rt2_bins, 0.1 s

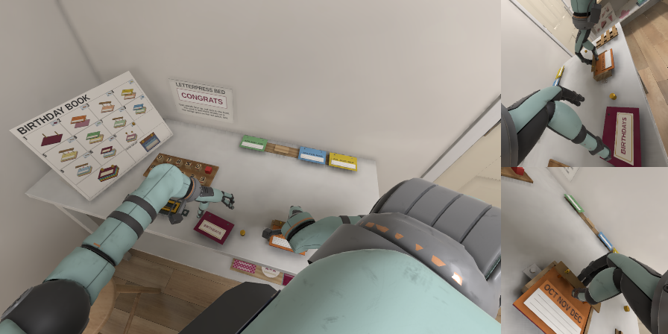R 211 -353 857, 0 -2 -100, 58 -82 1, 14, tips 13 27 105, 18 54 105, 4 54 106. L 379 -193 904, 0 0 -100, 34 94 0, 81, tips 13 10 103, 18 -89 104, 3 -90 105. Base. Head -40 49. Camera 63 -53 1499, 49 -42 -76, -64 -77 1

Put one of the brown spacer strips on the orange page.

0 129 128 125 128 128 128 255 128 128 128 128 128 128 128 128 128 128 128 128 128 128 128 0 128 128 128 128 128 128 128 128 128 128 128 128 128 128
